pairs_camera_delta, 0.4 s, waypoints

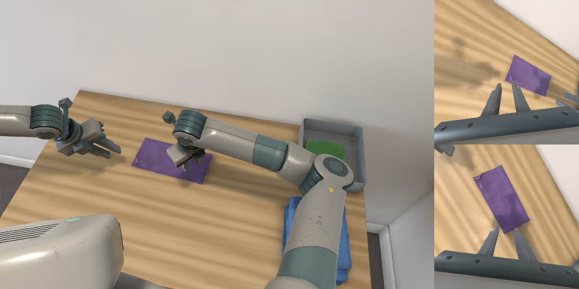R -77 57 1005, -5 38 92, 79 -55 27, 41. L -331 23 1020, 33 30 89, 89 -42 -19, 28. Base. Camera 961, 2 -58 -81

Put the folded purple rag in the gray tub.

R: position x=-51 y=-29 z=+50 rotation rx=-8.7 ry=+10.5 rz=+18.8 grip=+8 | L: position x=+1 y=+0 z=+0 rotation rx=+0.1 ry=+0.0 rz=+0.0 | base forward=+0 left=+0 turn_left=+0.0
